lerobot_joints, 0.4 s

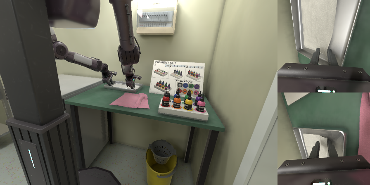R joints 16 4 -29 61 10 -42 115, 604 -119 28, 57 -3 -82, -82 4 -57, 24. L joints 15 -7 -13 58 12 -38 90, 614 100 29, 57 -3 -82, -82 3 -57, 24. Torso joints 927. Base. Camera -397 -454 343, 91 26 -32, 28 -96 4
{"right_j1.pos": 15.6, "right_j2.pos": 4.2, "right_j3.pos": -29.5, "right_j4.pos": 60.9, "right_j5.pos": 9.8, "right_j6.pos": -42.5, "right_j7.pos": 114.9, "right_grip.pos": 22, "left_j1.pos": 14.5, "left_j2.pos": -7.3, "left_j3.pos": -12.8, "left_j4.pos": 57.7, "left_j5.pos": 11.8, "left_j6.pos": -38.3, "left_j7.pos": 90.4, "left_grip.pos": 21, "t1.pos": 926.9, "forward.pos": 0.0, "left.pos": 0.0, "turn_left.pos": 0.0}

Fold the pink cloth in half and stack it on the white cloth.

{"right_j1.pos": 9.7, "right_j2.pos": 6.7, "right_j3.pos": -30.3, "right_j4.pos": 74.4, "right_j5.pos": 12.7, "right_j6.pos": -50.5, "right_j7.pos": 113.3, "right_grip.pos": 43, "left_j1.pos": 14.5, "left_j2.pos": -7.3, "left_j3.pos": -12.9, "left_j4.pos": 57.7, "left_j5.pos": 11.8, "left_j6.pos": -38.3, "left_j7.pos": 90.4, "left_grip.pos": 21, "t1.pos": 926.9, "forward.pos": 0.0, "left.pos": 0.0, "turn_left.pos": 0.0}
